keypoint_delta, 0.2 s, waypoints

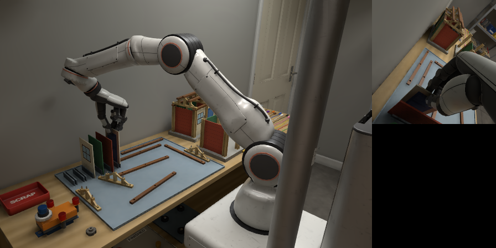R -288 448 1064, 0 100 0, 70 0 72, 0, tips 21 57 177, 34 76 178, 10 76 178, -14 58 81, -31 59 73. Base. Camera 616, 1 36 93, 100 -4 0

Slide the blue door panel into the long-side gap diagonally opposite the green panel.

R513460506501500499500500500t503527489i497487495m498486493r500502499l500500499
